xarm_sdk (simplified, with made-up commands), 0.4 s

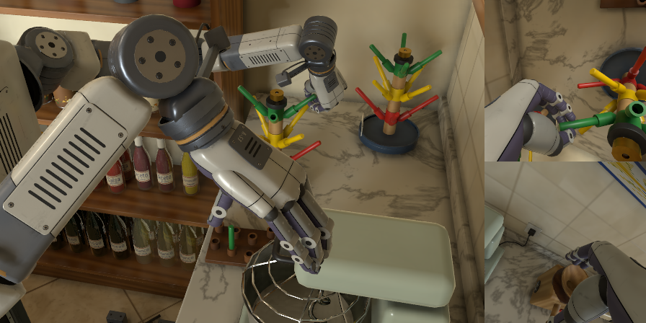R 620 -87 554, 0 0 -100, 100 0 0, 96, tips 15 -12 123, 21 106 124, 4 106 125, -13 107 122, -28 104 102. L 504 596 292, -47 62 -63, -72 14 68, 6, tips 13 -36 123, 23 -57 125, 7 -57 125, -10 -43 56, -22 -42 51. Base. Camera 740 -461 969, -28 72 -63, 93 36 -1
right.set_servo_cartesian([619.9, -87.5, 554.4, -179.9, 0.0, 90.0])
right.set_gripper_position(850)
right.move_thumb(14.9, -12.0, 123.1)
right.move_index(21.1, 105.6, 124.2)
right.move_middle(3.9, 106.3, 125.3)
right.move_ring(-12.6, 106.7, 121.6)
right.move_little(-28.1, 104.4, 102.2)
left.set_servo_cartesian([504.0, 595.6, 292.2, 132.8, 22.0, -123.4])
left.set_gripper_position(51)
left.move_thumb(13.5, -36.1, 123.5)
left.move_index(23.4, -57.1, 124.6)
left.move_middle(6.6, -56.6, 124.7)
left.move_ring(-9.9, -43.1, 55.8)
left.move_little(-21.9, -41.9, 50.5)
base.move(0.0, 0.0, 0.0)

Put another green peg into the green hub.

right.set_servo_cartesian([618.8, -86.5, 555.1, -180.0, 0.0, 90.0])
left.set_servo_cartesian([504.1, 597.9, 293.9, 132.6, 22.0, -122.5])
left.set_gripper_position(0)
left.move_thumb(18.5, -54.1, 117.5)
left.move_index(22.2, -50.3, 122.1)
left.move_middle(5.9, -48.1, 120.6)
left.move_ring(-10.0, -43.3, 55.8)
left.move_little(-21.5, -41.9, 50.4)
